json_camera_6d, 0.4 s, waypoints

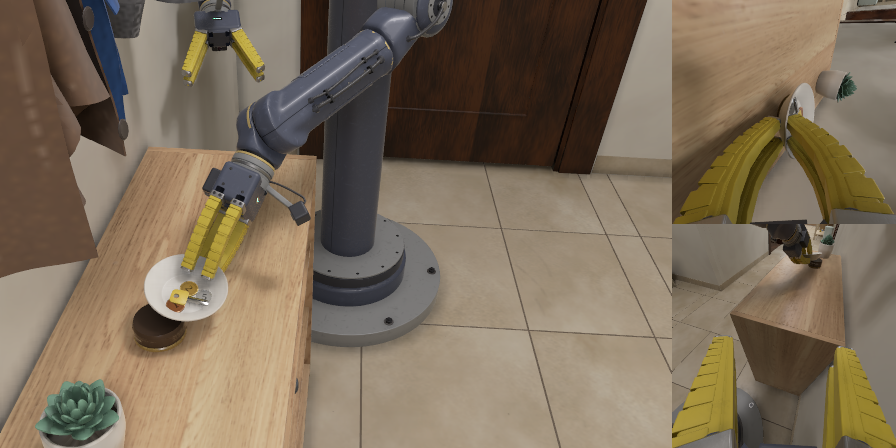R -219 -286 1294, 18 89 -41, -98 11 -19, 110. L -187 69 898, -40 88 -25, 1 -26 -96, 4. Camera 653, 4 -80 -60
{"right": {"position": [-0.219, -0.286, 1.294], "rotation": [0.125, -0.436, -0.891, -0.976, 0.105, -0.189], "gripper": 0.110}, "left": {"position": [-0.187, 0.069, 0.898], "rotation": [0.917, 0.387, -0.093, 0.014, -0.263, -0.965], "gripper": 0.004}}

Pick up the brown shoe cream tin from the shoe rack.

{"right": {"position": [-0.219, -0.286, 1.294], "rotation": [0.125, -0.436, -0.891, -0.976, 0.105, -0.189], "gripper": 0.110}, "left": {"position": [-0.172, 0.036, 0.901], "rotation": [0.911, 0.343, -0.230, -0.110, -0.334, -0.936], "gripper": 0.000}}
